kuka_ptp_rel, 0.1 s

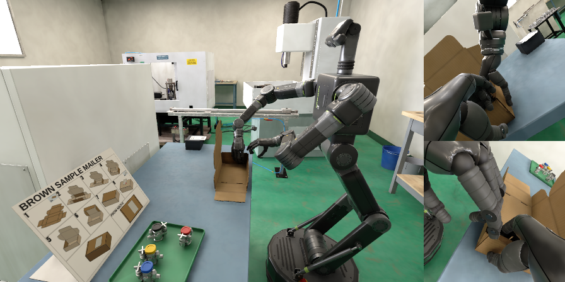R joints 79 31 -117 74 135 -41 -71, 445 -108 830, -14 0 -99, 4 100 -1, 5, tips 14 41 124, 21 60 125, 5 62 125, -12 63 121, -29 64 110. L joints 42 2 -98 99 -25 -98 93, 372 -109 879, 50 -2 -87, -87 4 -50, 46, tips 15 -16 124, 21 -94 125, 5 -59 119, -12 -70 120, -27 -80 109. Torso joints 377. Base. Camera 385 1133 1409, 18 -92 -34, -98 -19 -2

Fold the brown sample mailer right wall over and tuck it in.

R: PTP_REL {A1 -0.04, A2 -0.01, A3 0.03, A4 -0.08, A5 0.03, A6 -0.04, A7 -0.07}
R: GRIP(0.3)
R: SET_index({index_x 0.3, index_y -0.9, index_z -0.7})
R: SET_little({little_x 0.4, little_y -2.2, little_z -0.8})
L: PTP_REL {A1 -0.01, A2 -0.03, A3 0.01, A4 -0.07, A5 0.01, A6 0.04, A7 0.00}
L: GRIP(41.9)
L: SET_index({index_x 0.0, index_y 1.9, index_z 0.4})
L: SET_middle({middle_x -1.2, middle_y -15.4, middle_z 6.2})
L: SET_ring({ring_x 0.0, ring_y -0.9, ring_z 0.3})
